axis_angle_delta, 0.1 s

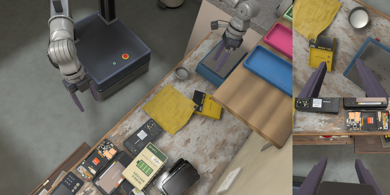R 672 -486 917, 29 3 -96, 5 -100 -1, 54. L 840 18 918, 7 -29 -96, -69 68 -26, 57. Camera 1074 -638 1740, -31 35 -88, 65 76 7

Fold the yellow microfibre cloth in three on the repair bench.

right position: 3.5 3.2 0.5; rotation: 0.09 -0.99 0.14 3.6; gripper: 5.0
left position: 1.0 -3.1 0.4; rotation: -0.44 0.21 0.87 9.2; gripper: 5.4
